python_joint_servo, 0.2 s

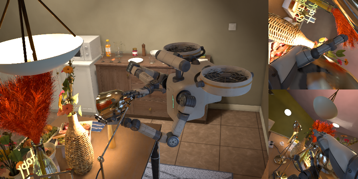R joints 120 10 -92 124 -150 82 -75, 401 151 504, 64 37 -67, 61 29 74, 30, tips 56 104 74, 27 141 100, 6 157 98, -20 146 96, -39 121 88. L joints 22 4 -14 103 40 -18 127, 574 46 456, 42 -51 75, -87 2 50, 72, tips 123 -19 42, 21 -106 124, 4 -106 125, -13 -107 122, -29 -103 103. Torso joints 634. Camera 760 1629 1311, -22 -88 -42, -96 27 -7
right.servo_j([2.087, 0.166, -1.602, 2.167, -2.620, 1.424, -1.313])
right.gripper.move(0.030)
right.move_thumb(0.056, 0.104, 0.074)
right.move_index(0.027, 0.141, 0.100)
right.move_middle(0.006, 0.157, 0.098)
right.move_ring(-0.020, 0.146, 0.096)
right.move_little(-0.039, 0.121, 0.088)
left.servo_j([0.379, 0.072, -0.240, 1.801, 0.695, -0.312, 2.223])
left.gripper.move(0.072)
left.move_thumb(0.123, -0.019, 0.042)
left.move_index(0.021, -0.106, 0.124)
left.move_middle(0.004, -0.106, 0.125)
left.move_ring(-0.013, -0.107, 0.122)
left.move_little(-0.029, -0.103, 0.103)
torso.move(0.634)

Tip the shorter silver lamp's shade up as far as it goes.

right.servo_j([2.073, 0.149, -1.619, 2.158, -2.614, 1.413, -1.313])
right.gripper.move(0.026)
right.move_index(0.027, 0.143, 0.097)
right.move_middle(0.003, 0.149, 0.107)
right.move_ring(-0.015, 0.143, 0.100)
right.move_little(-0.039, 0.123, 0.085)
left.servo_j([0.400, 0.020, -0.227, 1.802, 0.661, -0.319, 2.222])
left.gripper.move(0.073)
left.move_little(-0.028, -0.104, 0.102)
